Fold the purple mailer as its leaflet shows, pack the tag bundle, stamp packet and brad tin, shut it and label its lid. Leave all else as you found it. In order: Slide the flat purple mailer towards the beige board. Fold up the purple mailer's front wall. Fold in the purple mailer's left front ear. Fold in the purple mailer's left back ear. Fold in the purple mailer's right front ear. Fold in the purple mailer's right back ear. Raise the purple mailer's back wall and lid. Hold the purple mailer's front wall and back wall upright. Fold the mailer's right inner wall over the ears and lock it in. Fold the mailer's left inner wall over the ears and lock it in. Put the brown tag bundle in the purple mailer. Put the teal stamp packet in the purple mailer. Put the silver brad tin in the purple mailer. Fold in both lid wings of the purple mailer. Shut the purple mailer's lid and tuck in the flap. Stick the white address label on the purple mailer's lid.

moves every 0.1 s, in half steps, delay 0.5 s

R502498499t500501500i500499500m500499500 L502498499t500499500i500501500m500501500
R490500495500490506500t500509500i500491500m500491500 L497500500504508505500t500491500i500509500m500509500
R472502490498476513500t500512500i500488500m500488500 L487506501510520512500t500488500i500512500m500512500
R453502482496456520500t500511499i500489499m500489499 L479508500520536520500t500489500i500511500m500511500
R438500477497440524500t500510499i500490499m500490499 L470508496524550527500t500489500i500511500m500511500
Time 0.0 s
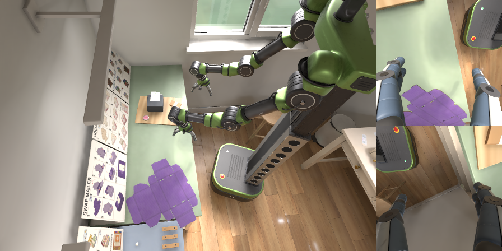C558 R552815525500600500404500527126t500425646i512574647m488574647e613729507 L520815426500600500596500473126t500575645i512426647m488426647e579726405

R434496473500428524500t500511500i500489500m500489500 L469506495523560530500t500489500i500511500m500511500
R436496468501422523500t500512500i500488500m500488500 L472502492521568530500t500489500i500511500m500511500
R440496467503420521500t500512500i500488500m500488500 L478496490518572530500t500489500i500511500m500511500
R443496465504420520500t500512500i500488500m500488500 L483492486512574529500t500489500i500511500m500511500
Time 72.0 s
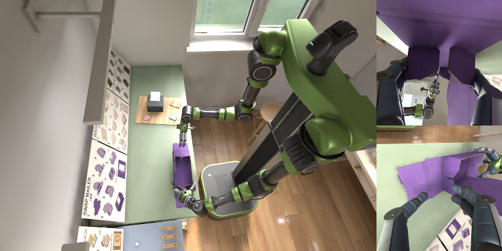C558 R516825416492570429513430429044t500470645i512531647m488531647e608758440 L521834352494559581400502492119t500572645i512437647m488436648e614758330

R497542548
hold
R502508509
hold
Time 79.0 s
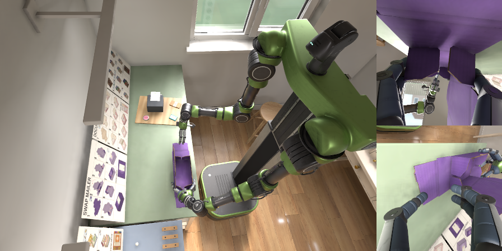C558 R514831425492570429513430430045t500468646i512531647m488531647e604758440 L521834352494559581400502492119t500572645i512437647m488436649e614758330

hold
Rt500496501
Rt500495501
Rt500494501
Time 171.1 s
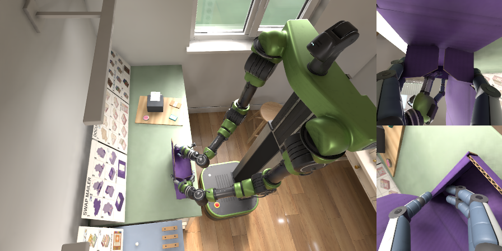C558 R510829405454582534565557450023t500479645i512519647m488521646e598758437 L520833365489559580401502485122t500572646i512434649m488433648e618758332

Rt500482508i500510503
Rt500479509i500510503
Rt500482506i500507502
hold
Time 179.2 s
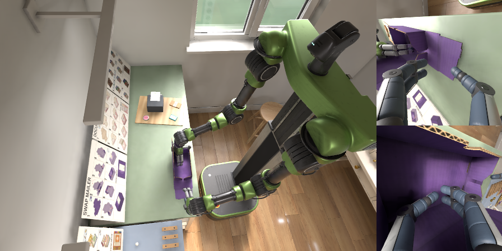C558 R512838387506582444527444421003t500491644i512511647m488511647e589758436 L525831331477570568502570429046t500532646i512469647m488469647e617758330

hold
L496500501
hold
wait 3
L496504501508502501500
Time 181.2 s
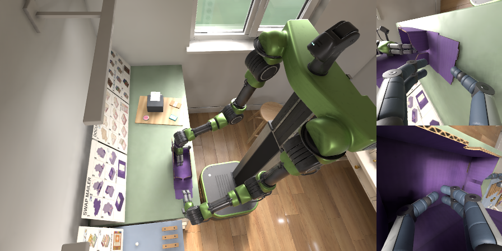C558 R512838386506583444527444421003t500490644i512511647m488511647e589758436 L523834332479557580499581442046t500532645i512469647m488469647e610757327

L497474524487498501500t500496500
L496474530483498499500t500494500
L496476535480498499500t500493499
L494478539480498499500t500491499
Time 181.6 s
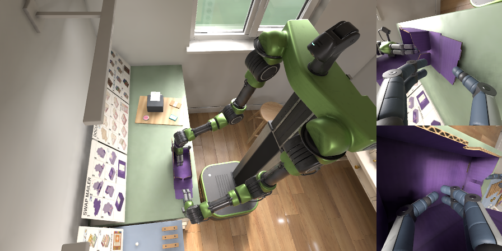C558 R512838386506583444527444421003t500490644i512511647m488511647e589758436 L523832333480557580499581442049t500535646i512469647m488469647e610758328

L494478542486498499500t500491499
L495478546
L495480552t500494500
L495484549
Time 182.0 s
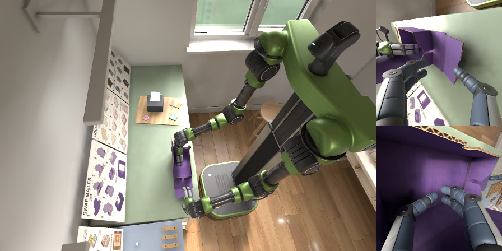C558 R512838387506583444527445421004t500490644i512511647m488511647e589758436 L523828336479565573500575433051t500537646i512469647m488469647e615758330

L499488511t500500501
L504494465t500502501
L506518437t500503501
L505542432
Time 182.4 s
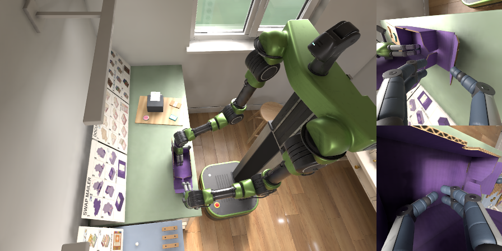C558 R512838387506583444527445421004t500490644i512511647m488511647e589758436 L522823341478570568501569428042t500528644i512469647m488469647e618758331

L503542455t500502500
L500526476t500502500
Lt500502500
hold
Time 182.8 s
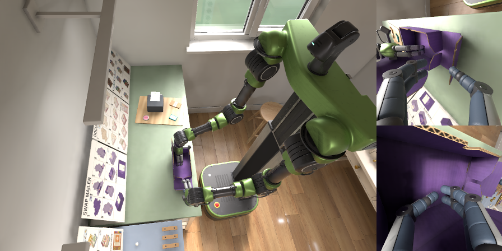C558 R512838387506582444527444421004t500490644i512511647m488511647e589758436 L523822339478570568501570429043t500529646i512469647m488469647e618758331

hold
L499528514480498499500
L498550528463494497500
L495554549453494498500
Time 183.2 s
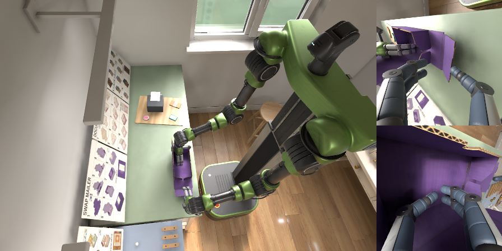C558 R512838387506583444527444421004t500490644i512511647m488511647e589758436 L523828333478569569501571429045t500531646i512469647m488469647e616758330

L490536562456494501500
L490518562472496501500
L492508552490498501500
L496502535516502500500
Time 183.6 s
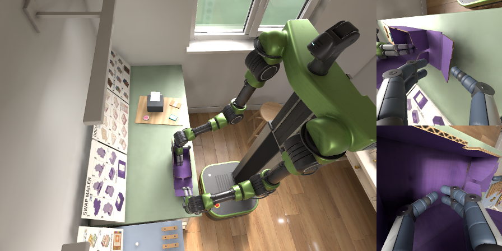C558 R512838387506583444527445421004t500490644i512511647m488511647e589758436 L523831335478575562502564423046t500532646i512469647m488469647e617758331

L496498522535504501500t500501500
L498494513548506501500
L497490508552506502500
L497484508542506503500t500501500
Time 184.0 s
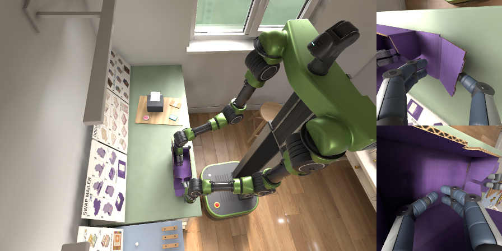C558 R512838387506582444527444421004t500490644i512511647m488511647e589758436 L522836344476586546504548413045t500531646i512469647m488469647e618758332

L495478510528504502500
L496472514511502501500
L496470520498500501500
L495468525490498501500t500497500
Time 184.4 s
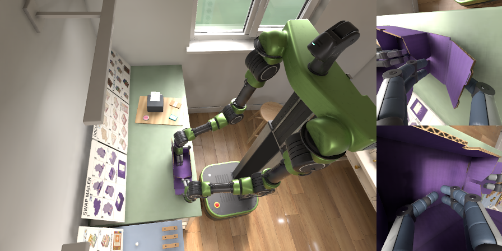C558 R512838387506583444527445421004t500490644i512511647m488511647e589758436 L522835347478576561502563423046t500532645i512469647m488469647e617758332

L495466531486498499500t500496500
L495462536480498499500t500495500
L493458543477498498500
L492452555473496500500t500496500
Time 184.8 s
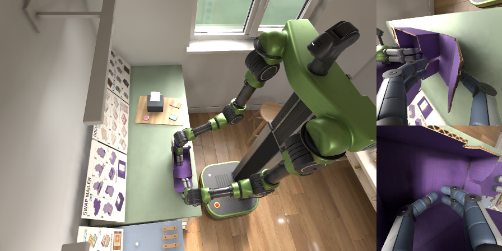C558 R512838387506583444527445421004t500490644i512511647m488511647e589758436 L522831348478566572500574433049t500535646i512469647m488469647e616758331

L491448563470496499500
L491452569470496499500t500497499
L489460573475498498500
L489476573480498499500
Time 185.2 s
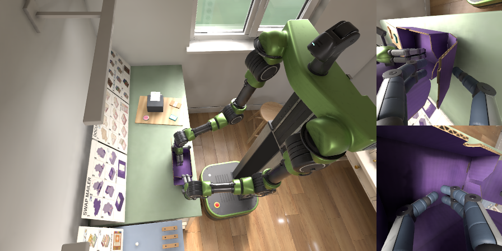C558 R512838387506583444527445421004t500490644i512511647m488511647e589758436 L521825353478573565502567425047t500533646i512469647m488469647e618758332

L489494573485498497500
L491514563489500499500
L492528552492500499500
L495538534t500500501
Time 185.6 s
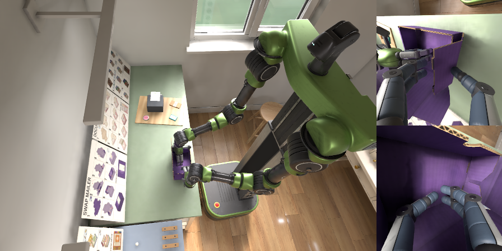C558 R512838387506583444527444421004t500490644i512511647m488511647e589758436 L520817364476583551504553415045t500531645i512469647m488469647e617758333

L496534517
L498502494
L501466470t500502500
L506440437
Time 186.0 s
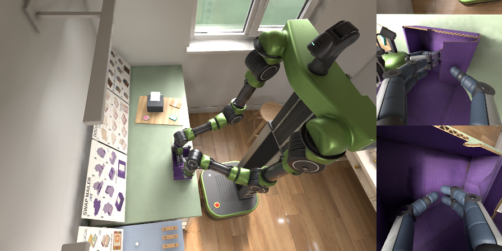C558 R512838387506583444527444421004t500490644i512511647m488511647e589758436 L519817374476587544504546411045t500530645i512469647m488469647e612758336

L509436413t500503500
L510454426
L505474456
hold
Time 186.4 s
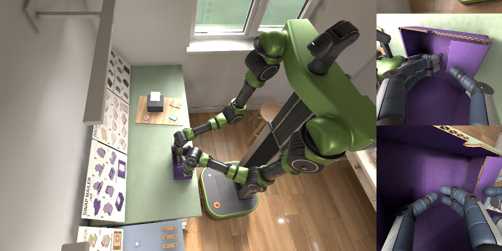C558 R512838387506582444527444421004t500490644i512511647m488511647e589758436 L519819375477587543504545411044t500530645i512469647m488469647e611758336

hold
hold
L502500451506500500500t500496500i500504500m500504500
L508502403513502499500t500490500i500505500m500505500
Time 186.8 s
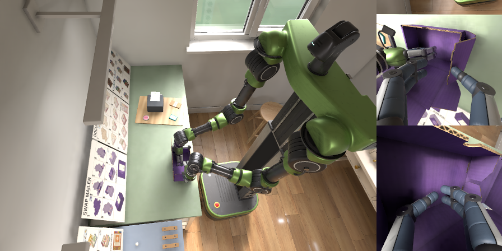C558 R512838387506583444527444421004t500490644i512511647m488511647e589758436 L520810363476587544504546411047t500533645i512469647m488469647e616758333

L512510373521502500500t500495500i500505500m500505500
L513522378530504501500t500495500i500505500m500505500
L510546396534504502500t500496500i500505500m500505500
L506568415537504503500t500498500i500501500m500501500
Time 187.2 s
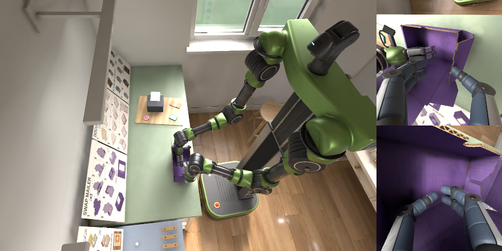C558 R512838387506582444527444421004t500490644i512511647m488511647e589758436 L520810361477587544504546411045t500532645i512469647m488469647e616758333

L504584446538504501500t500494498i500504499m500505499
L499590480535502501500t500498499i500502499m500502499
L496578522524502500500t500494499i500505499m500505499
L493562553t500501500i500500501m500501500
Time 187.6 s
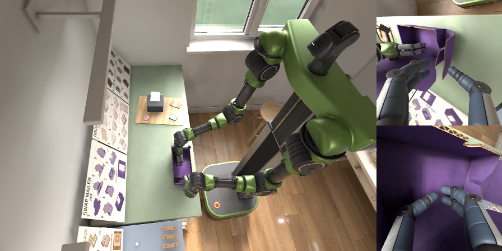C558 R512838387506583444527444421004t500490644i512511647m488511647e589758436 L522813341478579557502559420031t500524646i512476647m488476647e620758332

L492534573t500497500i500503500m500503500
L492512579t500504501i500499501m500499501
L492492570t500503501
L491478560
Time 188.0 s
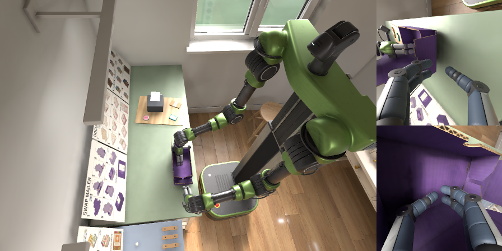C558 R512838387506583444527445421004t500490644i512511647m488511647e589758436 L523826336479565573501575434024t500520644i512479646m488479646e615758330

L493470553496498501500i500498500m500499500
L492466552492498499500
L494470551482498500500
L492476549473498500500i500497501
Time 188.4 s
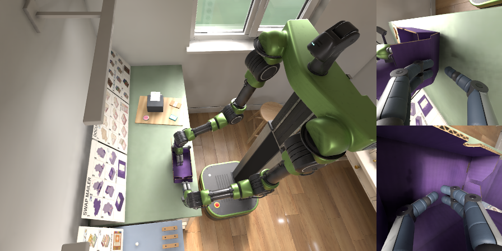C558 R512838387506583444527445421004t500490644i512511647m488511647e589758436 L522830348479564574500576434024t500521645i512480646m488480647e615758331

L494486542465496499500i500497501
L495494534458494497500
L497500524455494497500i500497501
L496504517453494498500
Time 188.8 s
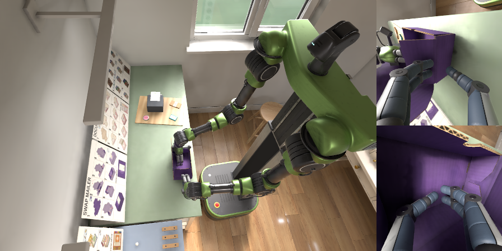C558 R512838387506583444527445421004t500490644i512511647m488511647e589758436 L521825356478568570501572431025t500522645i512480646m488479647e617758332

L496506514453494498500
L495508512452494497500i500498501
L496508511452496497500
L495508510454496495500i500499501
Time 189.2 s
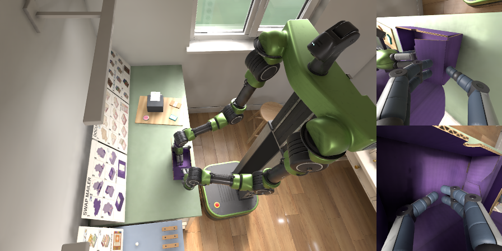C558 R512838387506583444527445421004t500490644i512511647m488511647e589758436 L520823362477582553504555417026t500522645i512479646m488479647e617758333

L497508508454496495500
L497508508459496496500
L497508505470496496500i500501500
hold
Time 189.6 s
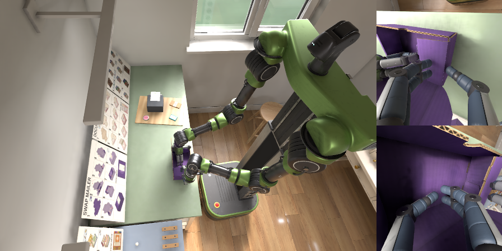C558 R512838387506583444527445421004t500490644i512511647m488511647e589758436 L520824363477593528507530405027t500522645i512477647m488479647e612758335

Li500501500
hold
Li500501500
hold
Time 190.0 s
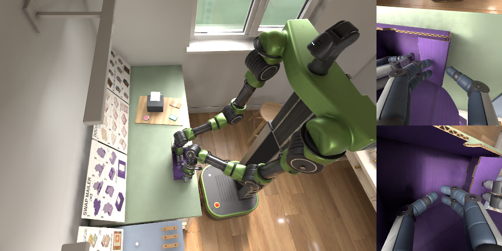C558 R512838387506582444527444421004t500490644i512511647m488511647e589758436 L520825364478597505509507401027t500522645i512477647m488479647e606757340

R505514503502500499500t500462505i500503500m500503500 Li500501500
R506502500502502499500
R507482505t500462505i500503500m500503500
R505460515
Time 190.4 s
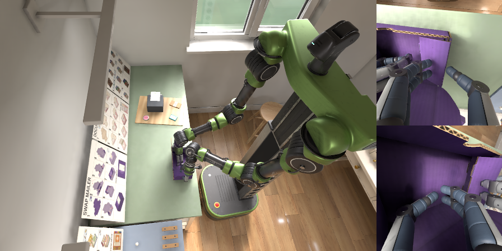C558 R512838387506582444527444421004t500490644i512511647m488511647e589758436 L520826364479598502510505401026t500522645i512478647m488479647e605756341

R503440524
R502422530t500481501 L501500502
R502418538500504503500t500501500
R502426551498508504500t500514499 Li500501499
